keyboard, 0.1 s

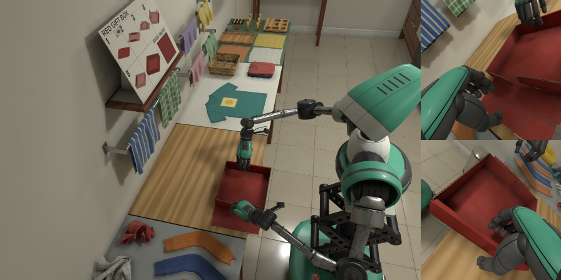R 126 1246 1140, 2 100 5, -19 6 -98, 55, tips 15 13 124, 20 83 125, 4 83 125, -12 80 122, -28 85 109. L 77 1208 800, -15 97 21, 57 26 -78, 39, tips 15 -22 124, 21 -73 125, 4 -79 125, -12 -79 122, -27 -81 109. Base. Camera 1303, -4 68 73, 100 6 0

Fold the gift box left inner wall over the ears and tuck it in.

R> a1 r6 s1 e2 z5 L> d2 f1 s3 i1 e2 j1 z9 index 0 -1 0
